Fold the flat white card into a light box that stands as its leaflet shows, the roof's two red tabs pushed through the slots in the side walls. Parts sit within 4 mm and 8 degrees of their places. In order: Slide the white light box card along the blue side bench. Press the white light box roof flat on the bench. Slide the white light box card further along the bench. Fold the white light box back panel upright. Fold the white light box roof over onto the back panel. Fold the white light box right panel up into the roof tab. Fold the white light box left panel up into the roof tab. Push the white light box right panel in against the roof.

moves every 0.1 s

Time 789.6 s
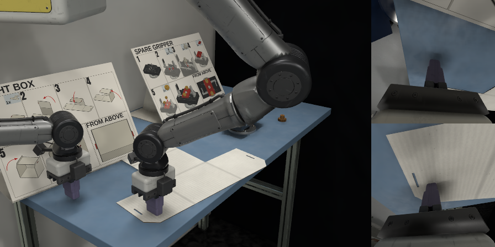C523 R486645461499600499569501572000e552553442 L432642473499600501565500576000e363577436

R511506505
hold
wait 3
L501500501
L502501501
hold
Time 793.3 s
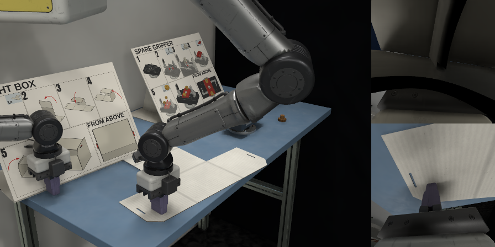C523 R488645462499600500570501572000e552552442 L417645483499600501571500571000e350576442

R511517496499503496500 L489501505
hold
hold
L488501505
L487501505
L486501506501499504500
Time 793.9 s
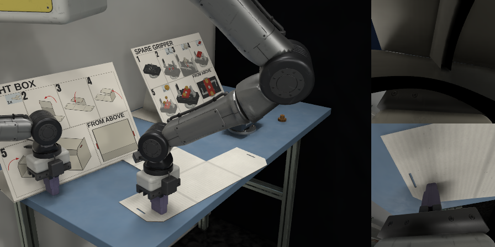C523 R488645462499600500570501571000e552552442 L417645483499600500571500571000e349576442

L486502506
R510516495 L485502507
L484502507
L483502507502500505500
R510516495498502496500 L482502507
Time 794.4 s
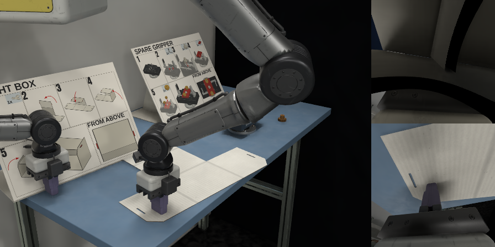C523 R488645462499600500570500571000e552553442 L416645483499600500571501570000e349576442

hold
R510516495499502496500 L483502508
hold
hold
R510516495498502496500 L484502508
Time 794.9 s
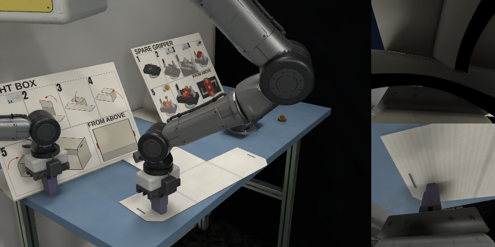C523 R488645462500600500571500570000e552553442 L415645483498600500572501570000e349576442

L484502507
L484502507
L484502507501499504500
hold
L484502508
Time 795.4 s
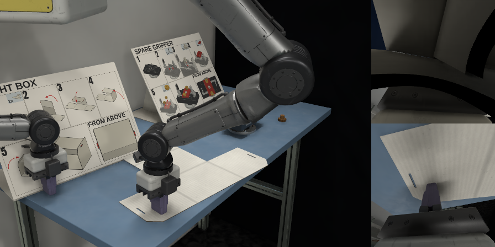C523 R488645462500600500571500570000e552553442 L415645483498600500572501570000e348576442

hold
hold
hold
L484502507
hold
hold
